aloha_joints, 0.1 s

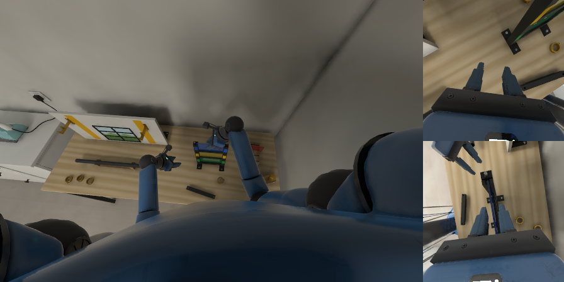R joints -9 1 111 26 -99 121, 456 -58 275, 12 46 -88, 97 -25 1, 26. L joints 4 -7 94 27 -72 116, 450 146 131, 29 -41 -87, -82 -57 0, 42. Torso joints 842. Base. Camera 94 -11 989, 47 -8 -88, -16 -99 0
[0.067, -0.126, 1.635, 0.464, -1.253, 2.024, 0.45, -0.157, 0.021, 1.942, 0.456, -1.726, 2.106, 0.28, 0.842, 0.000, 0.000, 0.000]

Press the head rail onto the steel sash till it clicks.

[0.067, -0.126, 1.635, 0.464, -1.253, 2.024, 0.45, -0.157, 0.021, 1.942, 0.456, -1.726, 2.107, 0.28, 0.842, 0.000, 0.000, 0.000]
